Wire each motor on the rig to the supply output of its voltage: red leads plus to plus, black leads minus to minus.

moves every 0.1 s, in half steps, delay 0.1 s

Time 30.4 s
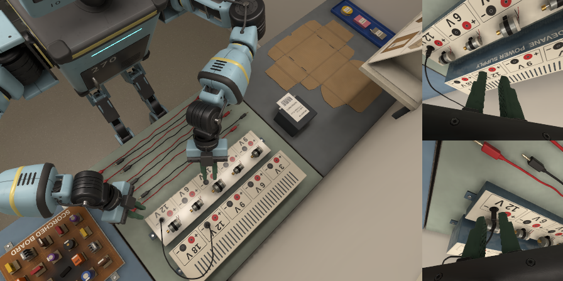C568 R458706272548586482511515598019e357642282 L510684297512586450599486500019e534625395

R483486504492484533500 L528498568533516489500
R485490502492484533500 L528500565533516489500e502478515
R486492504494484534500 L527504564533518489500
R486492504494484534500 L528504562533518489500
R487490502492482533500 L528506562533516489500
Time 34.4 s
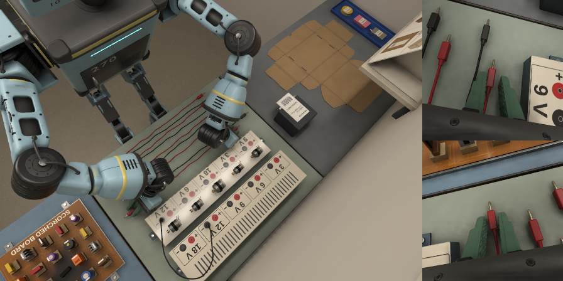C568 R445728276450574455434501575018e410644288 L538728357550574544566500425019e533642392

hold
hold
hold
hold
hold
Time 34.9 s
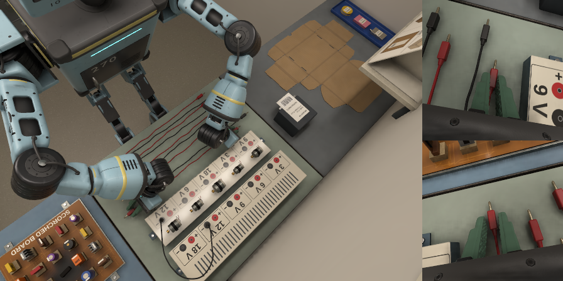C568 R445728276450574456434500575016e410644288 L539728357550574544566500425010e533642392

hold
hold
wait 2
R499482501509500492500 L499480499492500509500
R499460501517500483500 L498456496484500518500e529452539
R502448494521502476500 L499446489476498524500
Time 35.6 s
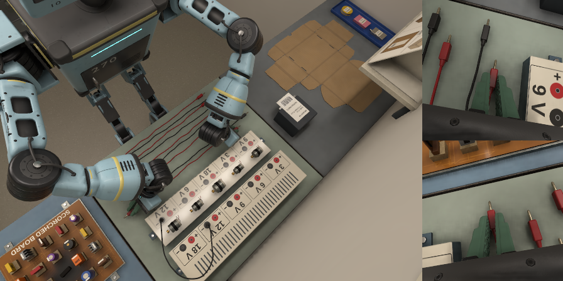C568 R445725276453578459434500575010e409643287 L538725357547578541566500425010e534641393

R504454490524502473500 L497454482476498527500
R509460484525504472500 L500462476475496528500
R509466481525504472500 L500466473475496528500
R509470481524504470500 L497468473475496528500
R509470481524504470500e442490494 L497468470473496527500
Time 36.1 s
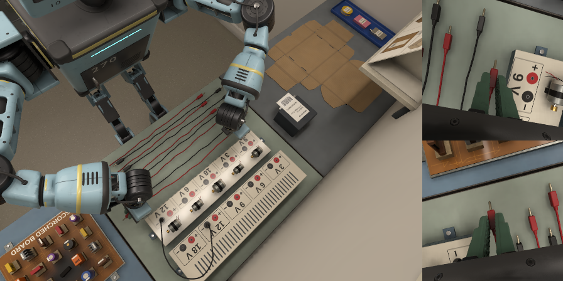C568 R447714272475594479436500577010e390635282 L538714351524594522568500427010e543632407

R509468481524508470500 L495468469473494527500
R512466481524510470500 L495468466475492526500
R510468482522512472500 L494468465475490526500
R513464482519514472500 L492464464473488524500
R513462482519516472500 L492462464475484523500e509496524
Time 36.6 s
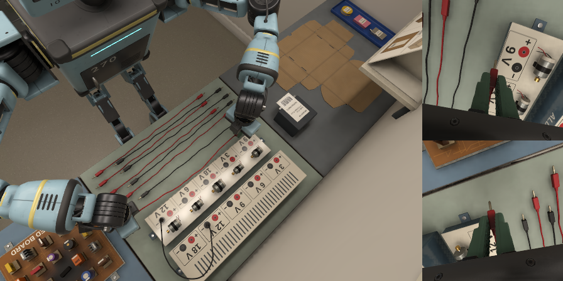C568 R449705267501600500442500582010e376635281 L536705342499600499573500432010e547632417

R515462484518518473500 L491462462474482520500e507496519
R515464486515522474500 L488462460476482519500
R516466488513524474500 L485464457476480519500
R521466492513524474500 L484462449475478516500
R524472497511526475500e472500505 L484466443477476514500
